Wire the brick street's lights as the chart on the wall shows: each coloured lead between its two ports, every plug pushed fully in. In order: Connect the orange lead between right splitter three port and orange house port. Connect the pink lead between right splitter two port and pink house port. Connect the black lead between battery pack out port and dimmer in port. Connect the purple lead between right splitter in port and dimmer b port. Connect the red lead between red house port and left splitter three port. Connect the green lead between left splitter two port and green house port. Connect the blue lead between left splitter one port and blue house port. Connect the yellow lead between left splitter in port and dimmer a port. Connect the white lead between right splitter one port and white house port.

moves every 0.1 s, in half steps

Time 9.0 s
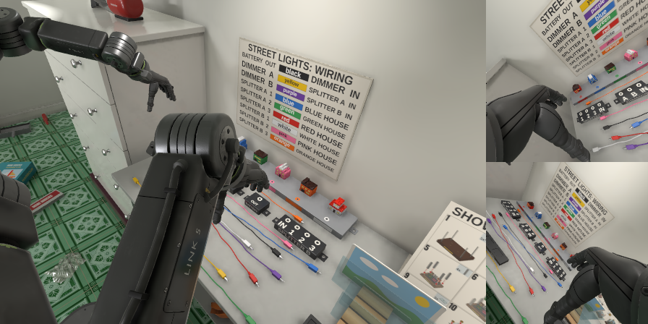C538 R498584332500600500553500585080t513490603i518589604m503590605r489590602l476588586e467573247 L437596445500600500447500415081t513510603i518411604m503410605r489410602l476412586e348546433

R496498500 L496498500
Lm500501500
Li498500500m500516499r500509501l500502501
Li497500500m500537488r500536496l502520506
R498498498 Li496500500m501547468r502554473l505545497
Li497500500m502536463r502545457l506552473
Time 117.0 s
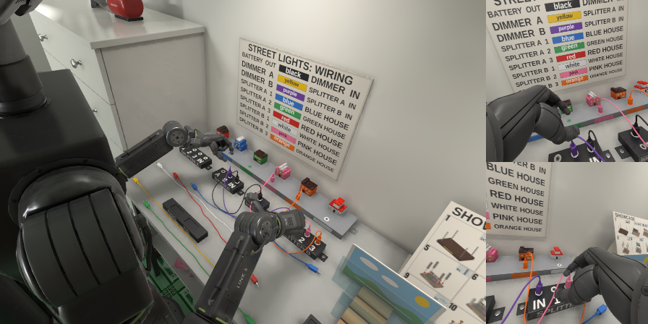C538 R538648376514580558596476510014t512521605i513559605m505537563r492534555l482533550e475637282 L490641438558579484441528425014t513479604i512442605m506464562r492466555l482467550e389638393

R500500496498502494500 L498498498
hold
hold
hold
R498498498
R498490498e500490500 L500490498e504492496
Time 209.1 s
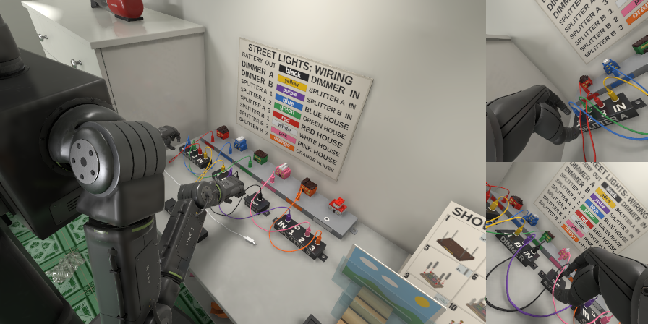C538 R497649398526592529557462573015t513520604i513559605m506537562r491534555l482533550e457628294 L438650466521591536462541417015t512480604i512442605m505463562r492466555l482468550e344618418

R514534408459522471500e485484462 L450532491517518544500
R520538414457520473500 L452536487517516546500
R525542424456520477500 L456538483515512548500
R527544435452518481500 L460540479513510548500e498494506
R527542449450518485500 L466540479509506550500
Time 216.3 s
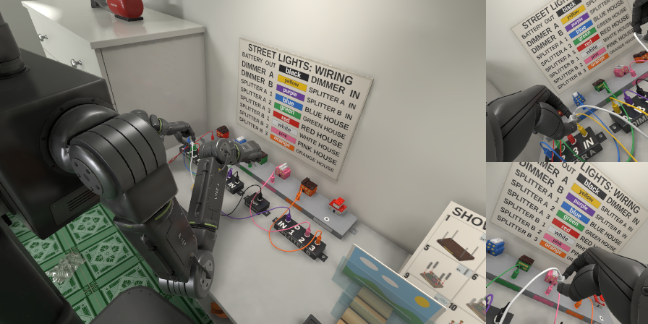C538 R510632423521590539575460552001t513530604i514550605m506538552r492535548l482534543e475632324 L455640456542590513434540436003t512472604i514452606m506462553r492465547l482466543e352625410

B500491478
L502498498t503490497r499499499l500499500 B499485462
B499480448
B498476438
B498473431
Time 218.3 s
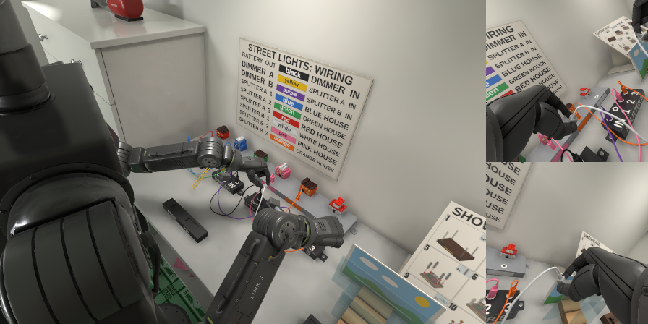C538 R555632350536590526591460513001t513530604i514550605m506538552r492536547l482535543e480632276 L520640403544590493413540472003t513472604i514452606m506462553r491464547l482465543e407625407

hold
hold
hold
hold
L498498500494502500500
R498500500502500500500 L500498498488504500500
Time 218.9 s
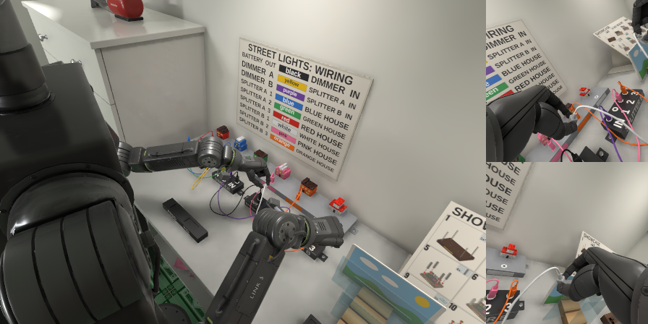C538 R555632350536590526591460513001t513530604i514550605m506538552r492536547l482535543e480632276 L520640403544590492413540471003t513472604i514452606m506462553r491464547l482465543e407625407

R498500506512502496500e500500492 L504498490478508500500
R500500518524504492500e500498488 L512500476470510501500
R505500534536506487500e498500494 L525500456466512503500
R511502552544506487500e504500506 L539498439464512505500
R523504574548504491500e520498524 L557498431464512507500
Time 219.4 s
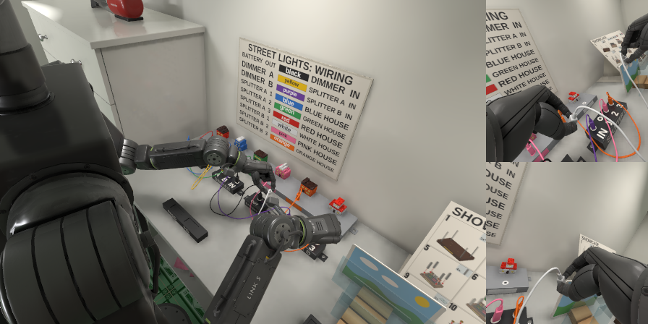C538 R556632355541582539589454504001t513530604i514550605m506538552r492536547l482535543e479632275 L524640397542587474411534470003t512472604i514452606m506462553r491464547l482465543e411624409

R536506595550500495500e547490537 L571500429462512507500
R550516611548498505500e567484553 L585500438464510509500
R562528619544494513500e585474562 L591500450466510509500
R570542619538494521500e601462568 L591498468468510511500
R574554613531492527500e605450570 L584498484470510511500
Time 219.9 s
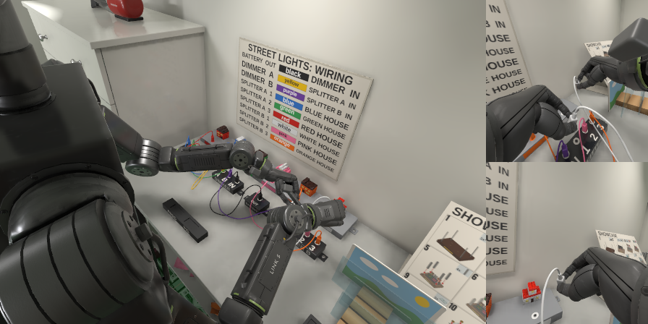C538 R567637379536567564591460490001t513530604i514550605m506538552r492536547l482535543e492628286 L542641385533579448406519471003t512472604i514452606m506462553r491464547l482465543e429622407

R570568595525492536500e591448572 L568498499472508513500
R561580577521492542500e573448573 L552500507472508513500
R545580549515492548500 L532508511472508515500
R529572527511494550500 L518524510474508514500
R516556510507494542500 L508554506478506512500
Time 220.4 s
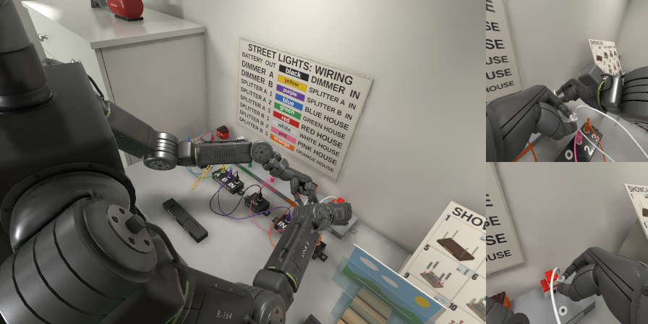C538 R576652393513566574599489492001t513530604i514550605m506538552r492536547l482535543e506619298 L550643386522570432404505474003t512472604i514452606m506462553r491464547l482465543e442616407

R508540502503496532500 L502580504484504510500
R504524498 L500582500
R500514498 L498564500
L498538500
L496518500500500500500
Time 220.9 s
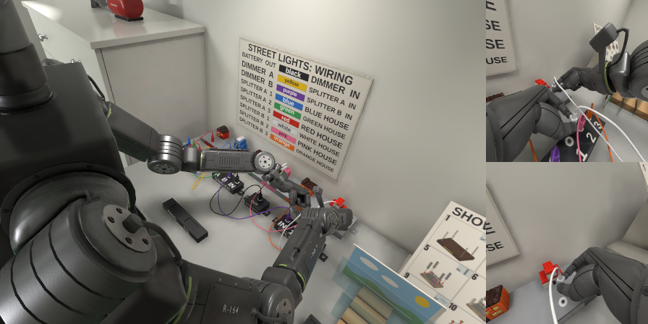C538 R577657393505567574600500493001t513530604i514550605m506538552r492536547l482535543e509617300 L550655386518567428403500475003t512472604i514452606m506462553r491464547l482465543e446616403

hold
hold
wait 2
R492502500498500500500 L492502498500500502500
R486504500 L488504498500500504500
R482508500496500498500 L484508500
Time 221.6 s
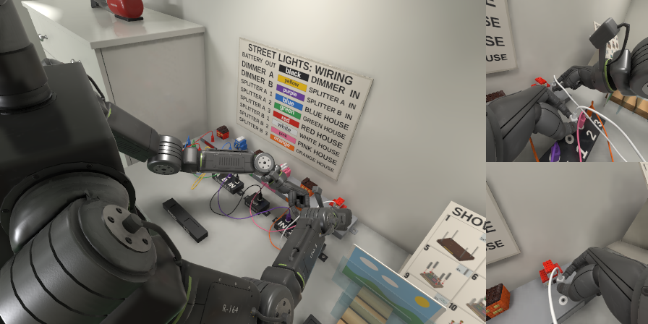C538 R576657393505567574600500493001t513530604i514550605m506538552r492536547l482535543e509617300 L550657386518567428403499476003t512472604i514452606m506462553r491464547l482465543e446616403

R482510500 L484510500498500504500
R486512500 L488510500
R492512498 L492510500
R496512498 L496510500t501489497i502512496
R498512498t502509497i501490496 L498510498
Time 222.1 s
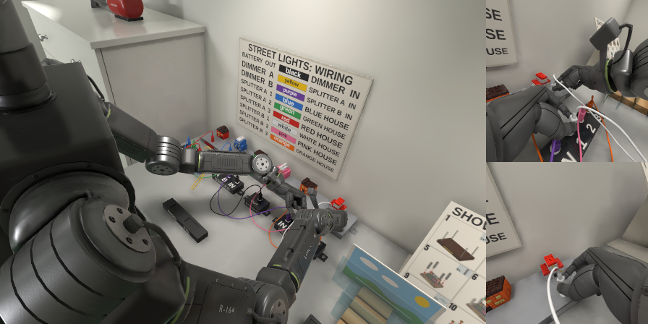C538 R574660393505568573600499493001t513530604i514550605m506538552r492536547l482535543e507618300 L548659386517567427403497475003t512472604i514452606m506462553r491464547l482465543e445617403

R498510498 L498510498
R498508498 L498508498
hold
hold
R498502500
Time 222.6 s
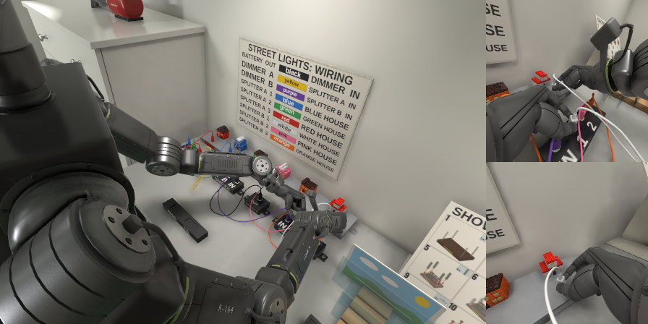C538 R574661393506568573600499493001t514529604i514549605m506538552r492536547l482535543e507618301 L548661386517567427403497476003t512472605i514452606m506462552r491464547l482465543e446617402

hold
hold
hold
R498502500t500513496i501488496m500500501 L498502498t502485495i502515494m500500501
R498504500t502523490i504478490r500500501l500500501 L498504498t503475489i504525487r500500501l501501501
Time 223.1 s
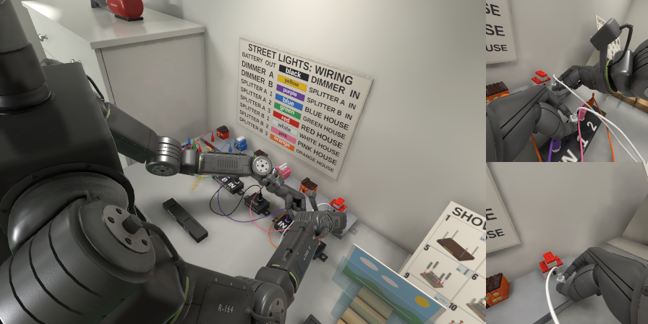C538 R574661393506568573600499493001t514529604i514549605m506538552r492536547l482535543e507618301 L548661386517567427403497476002t512472605i514452606m506462553r491464547l482465543e446617402

R496508500t503532482i506470482 L496508498t505466482i507533479
R496512500i507469481 L496510498t505466481
R496514500r500500499 L496514498i507533479r500500499l500499500
R498516500t503531483l500500499 L498516498
R498514500 L498516498i507534478m500500499
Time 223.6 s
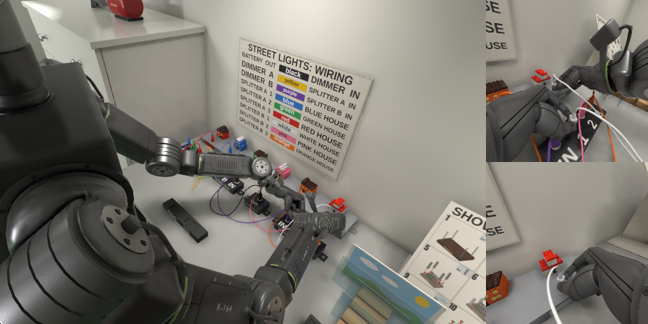C538 R574663393506568573600499493000t514531604i514549605m506538553r492536547l481535543e506618302 L548662386517567427403498475000t512470604i514453606m506462553r491464547l482465543e446617402

R498514500 L498514500
R498516500 L498514500
R500516500 L498516500
R498518500 L498516498
R498518500 L498518498
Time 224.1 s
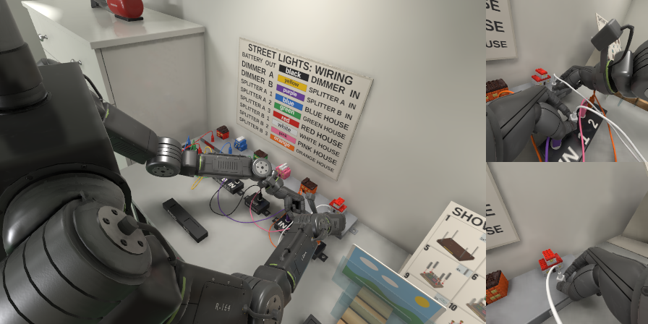C538 R574663393506568573600498493000t515531604i514549605m506538553r492536547l481535542e506618302 L548663386517567427403498475000t513470604i514453606m506462552r491464547l482465543e447616401

R498520500 L498518498
R498518502 L498520498
R498518500 L496522498
R498520500 L496520498
hold
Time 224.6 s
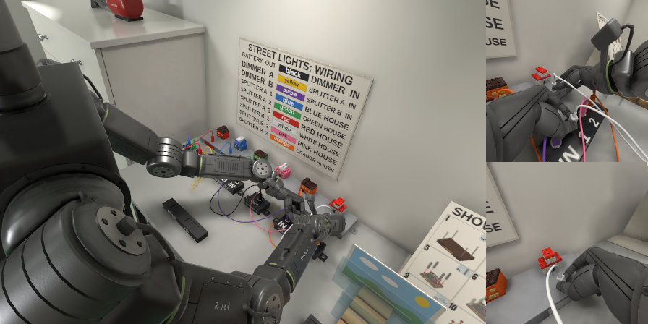C538 R574665393506568573600498493000t516531604i514549605m506538553r492536547l481535542e506618303 L548664386517567428403498475000t514470604i514452606m506462552r491464547l482465543e448616401

Rt500531483m500500499
Rt502531482
hold
hold
R498508500t501526487i505474486 L498508498
R498500500500500500500t500510496i502489496 L498500498500500500500t502474488i505527485m500500502r500500501l500501501
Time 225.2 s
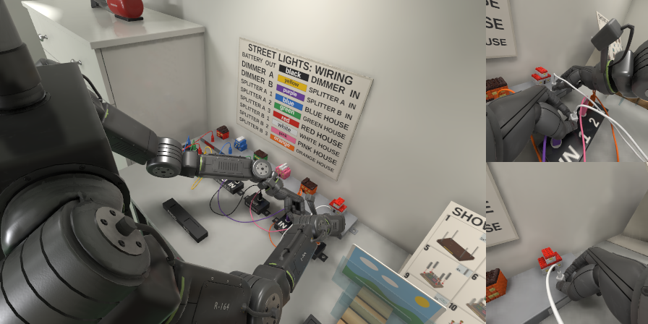C538 R574665393506568573600498493000t516531604i514549605m506538552r492536547l481535542e506618303 L548664386517567428403498475000t514470604i514452606m506462552r491464547l482465543e448616401

R498498500t500499500i500501500 L498498498t500492497i501509496m500501503r500501505l501503503
R498496500t500499500 L498498498t499506500i499493499m500501508l501502506
Rt500499500i499501500 Lt499508501i499490500m500501504r500502506l500501503
Rt500498500i500501500 L498498500t499508501i499489500r500501504l500500502
R498496498t500494500i500505500m500500501r500500501l500500501 Lt499507500i499494500m500500502l500500501
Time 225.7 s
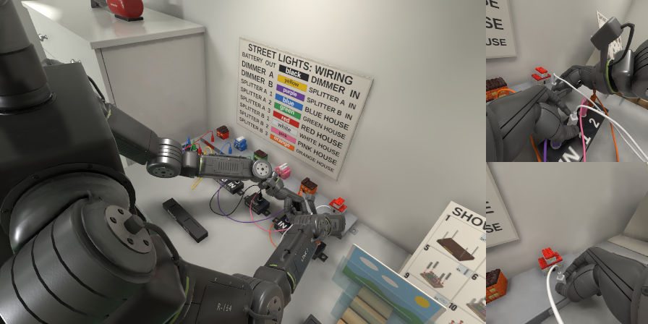C538 R574664393506568573600498493004t516528604i514552605m506538552r492536547l481535542e506619302 L548664386517567428403498475013t513478605i513443605m506463558r491466554l482467548e446617401

Rt498492500i499507500m500499504r500500503l500499503 Lr500500502
Rt497494500m500499505r500499503l501498503 Li500501500l500500501
Ri499502500m500500505r500499505l501499503 Lt500499500m500500502l500500501
R498496498m499500505 L496496500t500498500i501500500
R498484496m499500505r500500503l500500501 L498482500t501493499i501505499m500500501r500500499l501500500
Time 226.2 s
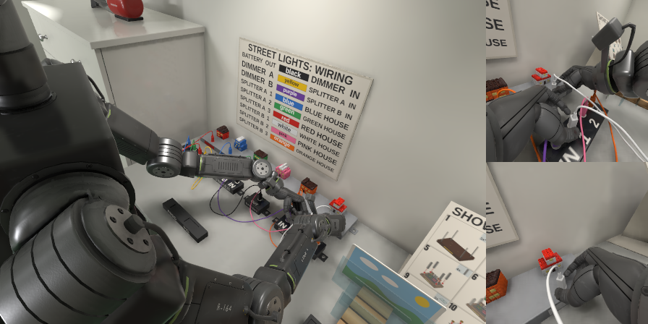C538 R574664393506568573600498493013t513521604i513558605m505537559r492534552l482534546e506619302 L548664386517567428403498475015t513480604i513442605m506463562r491466556l482467549e446617401

R496462494m500499503l500500501 L498460502t500498500i500501500r500500499l501500501
R492428492m500500502r500500502l500500501e517498466 L498426506498496496500t500495499i500506499m500500499l501500500
R488398488l500500501e521496456 L494396510496490490500t500503501i499497501m500500501r500500501l500500501
R476382478502504498500m500500501l500500501e513502450 L478380514494480482500
R463380469504508494500t500496500i500504500r500499501l500500501e499510448 L460380519492472474500t500506501i500494501
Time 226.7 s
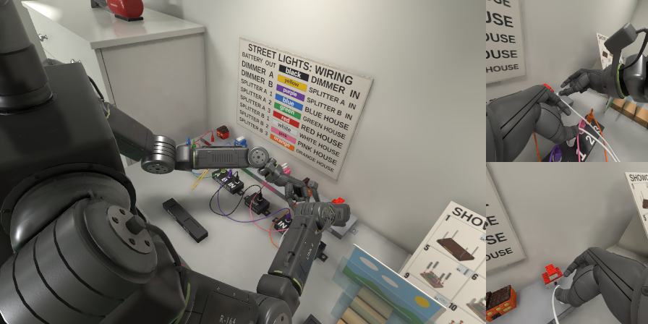C538 R573650391507568573600498493013t513521604i513558605m505537562r492534554l482533548e508619295 L548650388523565428404502471012t513478604i513443605m506463562r492466556l482467550e441618406

R441390453504510492500t500495500i500505500l500500501e483520440 L430392525491464470500t500506500i500494500
R425406443504510490500i500504500l501499502e469526435 L405408532491460470500t500502500i500498500
R407430436504506492500t500493500i500506500e459528427 L379434534496456476500t500506500i500494500
R395454436502498492500t500497500i500503500e453526423 L363458535500452484500t500502500i500498500
R389476436502490496500t500492500i500507500e456518417 L357478537502450494500t500507500i500493500
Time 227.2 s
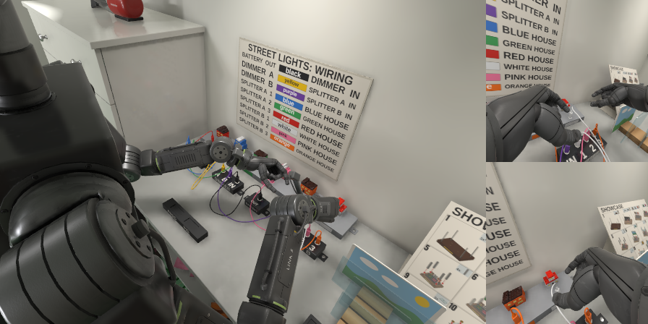C538 R556633379514565574599492488024t513514604i513565605m505536562r492533555l482532550e502624281 L528633395555557439419516443023t513485605i513436605m506463563r492466556l482467550e415626404

R391490438498482498500t500498500i500502500 L359488539504450504500t500501500i500499500
R403496444496474500500t500493500i500507500 L369494542504452514500t500506500i500494500
R415498450494468502500t500492500i500508500 L383496542504454522500t500510500i500491500
R437500463494466504500i500507500 L405498536502456526500
R455500473494468504500 L428500527500460526500
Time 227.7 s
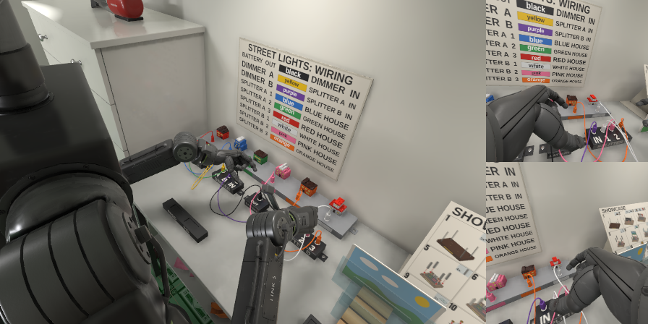C538 R539632369501568574600492506039t513504604i513575605m505536562r492533555l482532550e498623265 L505631403564565459440510421039t513496605i513426606m506463563r492466556l482467550e393630388

R474500484496474504500 L452500519498470520500
R486500492496482502500 L470502513498478516500
L482502506
hold
R496498500
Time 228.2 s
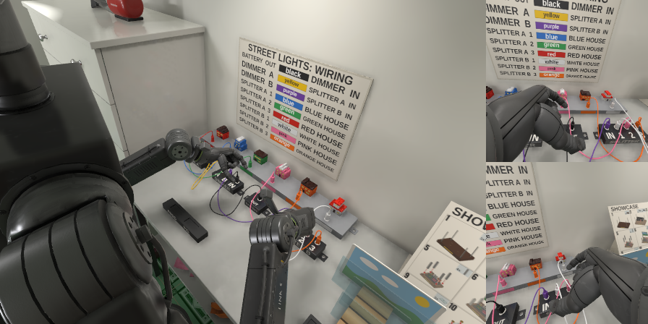C538 R537632368493569572599494516040t513503604i513575605m505536562r492533555l482532550e501620260 L500632405563570466449505414041t513497605i513425606m506463563r492466556l482467550e392631381

hold
L498498500
hold
hold
hold
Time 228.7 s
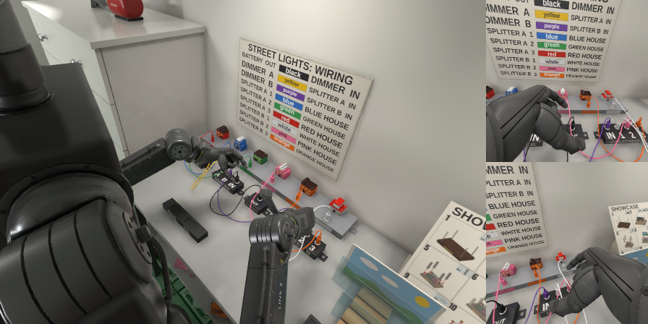C538 R536632368493569572599494516040t513503604i513575605m505536562r492533555l482532550e501620260 L500632406563570466449505414041t513497605i513425606m506463563r492466556l482467550e393631381

hold
hold
hold
hold
hold
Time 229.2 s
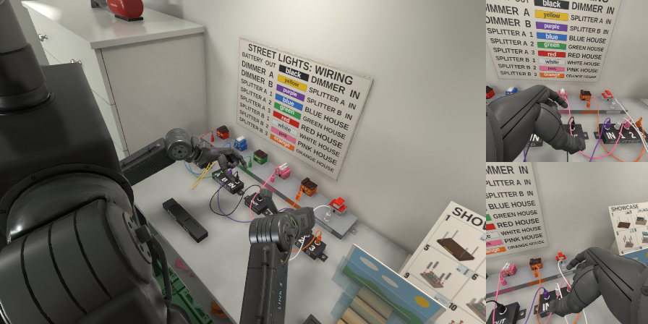C538 R536632368493569572599494516040t513503604i513575605m505536562r492533555l482532550e501620260 L500632406563570466449505414041t513497605i513425606m506463563r492466556l482467550e393631381

done
